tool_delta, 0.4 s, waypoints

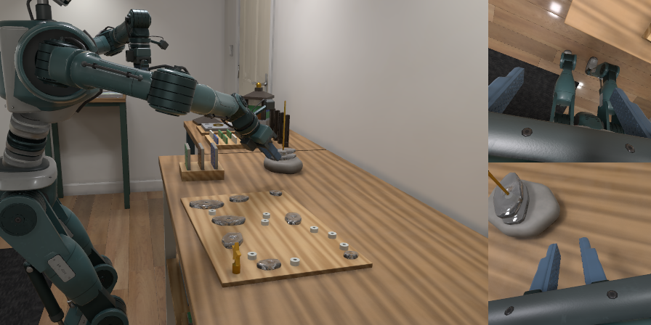R 88 306 1276, 55 71 44, 62 0 -78, 26. L -336 136 1519, 0 100 0, 40 0 -92, 110. Base. Camera 387, 0 25 97, 100 -2 0

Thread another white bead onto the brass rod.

R420606436508500493500 L500500500 B500500500
